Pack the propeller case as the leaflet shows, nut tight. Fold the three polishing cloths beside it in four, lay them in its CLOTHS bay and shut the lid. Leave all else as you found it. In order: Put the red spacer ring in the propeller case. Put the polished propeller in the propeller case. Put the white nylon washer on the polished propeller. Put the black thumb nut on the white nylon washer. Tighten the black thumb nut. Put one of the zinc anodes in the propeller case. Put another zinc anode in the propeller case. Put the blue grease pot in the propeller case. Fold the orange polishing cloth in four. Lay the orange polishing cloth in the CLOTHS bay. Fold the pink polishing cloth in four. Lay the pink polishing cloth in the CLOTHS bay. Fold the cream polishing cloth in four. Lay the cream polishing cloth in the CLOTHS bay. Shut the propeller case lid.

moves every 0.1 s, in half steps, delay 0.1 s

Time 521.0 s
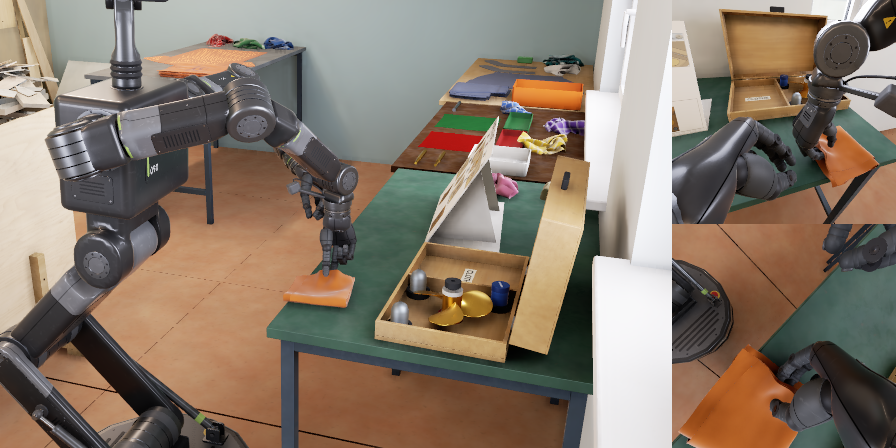C521 R498683641490582443514558580016t515531624i524562625m506562625r490540566l478539559e458583605 L489661678488577437404508528003t515462625i523444626m506444625r490460566l478461560e433603779

R504496520e504516509
R507494534502500499500e503526507
R510490537504500499500e504528505
R515484528508502499500t500501500e503520497
R521474515512502497500e505514481
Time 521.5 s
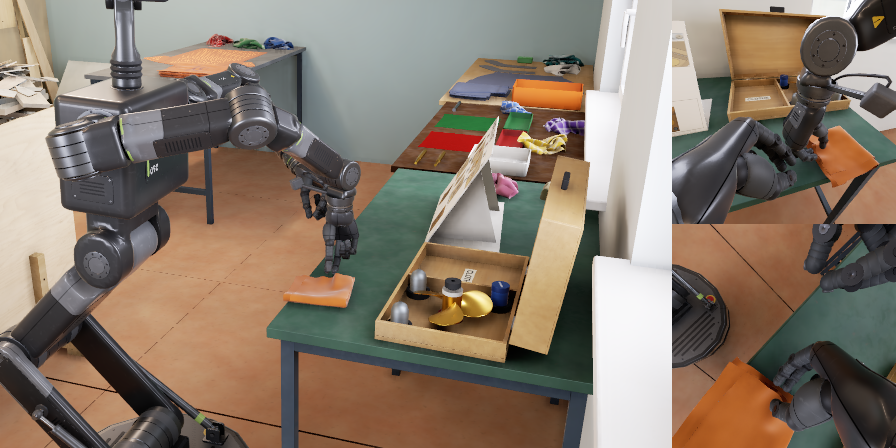C521 R500682648490583444515556581016t515531624i524562625m506562625r490540566l479539560e459586606 L489661678488577437404508528003t515462625i523444626m506444625r490460566l478461560e433603779

R527466502517502495500e507508458
R528462493520502496500e507510448
R528468485522502496500e507514441
R529474476522502496500e504514440
R525484466522504496500e503522432
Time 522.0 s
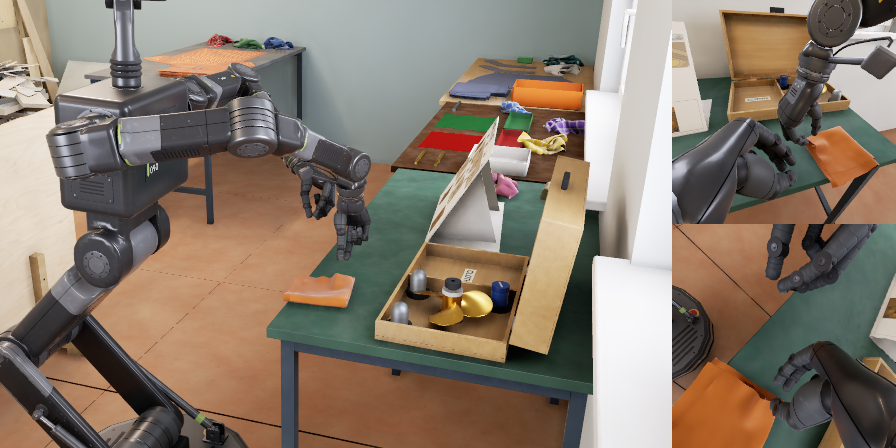C521 R506675649491590456517544588015t515532624i524562625m506562625r490540566l479539560e460589596 L489661677488577437404509528003t515462625i523444626m506444625r490460566l478461560e433602779

R527488459522504496500e499528427
R525492454522504496500e497534428
R526494451519502495500e494532436
R527494453519502495500e491526444
R525496456520504496500
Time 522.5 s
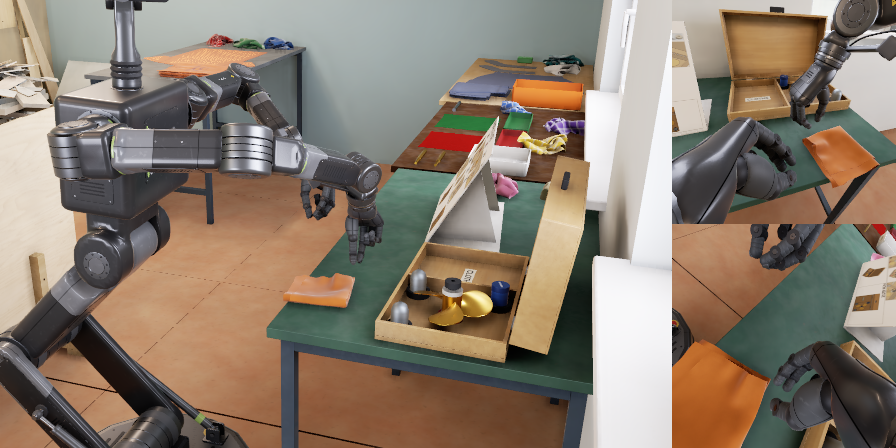C521 R514673638495597475522525594015t515532624i524562625m506562625r490540566l479539560e460595578 L489661677488577437404508528003t515462625i523444626m506444625r490460566l478461560e433603779

R522496457520504496500
R521496460517502495500
R514496471514502497500
R511496479510502498500
R504498488
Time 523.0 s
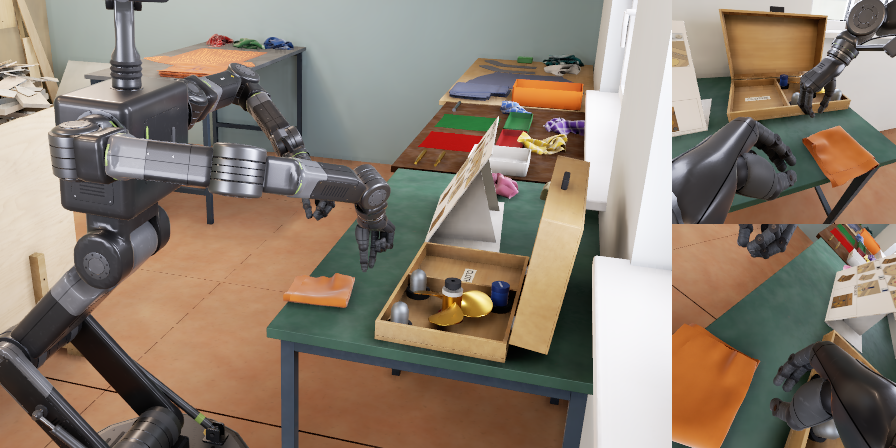C521 R519673630497599490524510596015t515532624i524562625m506562625r490540566l479539560e457601568 L489661677488577437404508528003t515462625i523444626m506444625r490460566l478461560e433603779

hold
hold
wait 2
R498496501
hold
hold
